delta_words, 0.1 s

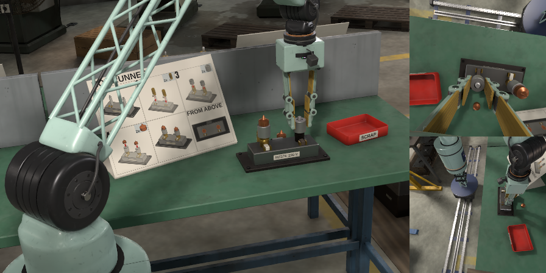R 235 719 1645, 0 100 0, -98 0 -20, 37. Camera 1691, -3 42 91, 100 7 0

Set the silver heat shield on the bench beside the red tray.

R up 13 close 6
